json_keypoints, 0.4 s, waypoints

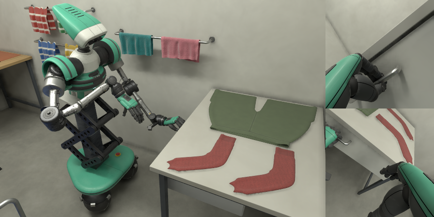R 480 -131 277, 0 0 -100, 100 0 0, 96, tips 15 -12 123, 21 106 124, 4 106 125, -13 107 122, -28 104 102. L 689 80 105, 83 -1 -56, -56 1 -83, 0, tips 16 -42 123, 22 -50 125, 6 -45 123, -13 -47 121, -28 -56 110. Base. Camera 1174 -1045 976, -42 76 -50, 88 47 -4
{"right": {"points": [480.4, -130.8, 397.0, 422.2, -130.8, 277.1, 538.2, -130.8, 277.0], "thumb": [14.9, -12.0, 123.1], "index": [21.1, 105.6, 124.2], "middle": [3.9, 106.3, 125.3], "ring": [-12.6, 106.7, 121.6], "little": [-28.2, 104.3, 102.2]}, "left": {"points": [589.5, 81.6, 172.2, 683.5, 80.5, 97.0, 694.7, 80.3, 113.6], "thumb": [16.0, -42.1, 122.9], "index": [21.5, -50.1, 125.1], "middle": [6.0, -45.0, 122.6], "ring": [-12.6, -47.3, 121.2], "little": [-28.0, -56.1, 109.8]}, "base": [0.0, 0.0, 0.000]}

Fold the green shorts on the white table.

{"right": {"points": [479.6, -130.6, 397.2, 421.5, -130.6, 277.2, 537.5, -130.6, 277.2]}, "left": {"points": [565.0, 80.8, 174.1, 658.6, 79.6, 98.4, 669.8, 79.5, 115.0], "thumb": [21.4, -79.4, 99.2], "index": [18.6, -26.2, 112.1], "middle": [5.3, -39.3, 119.3], "ring": [-10.9, -42.4, 119.1], "little": [-27.2, -52.3, 108.8]}, "base": [0.3, 0.1, 0.000]}
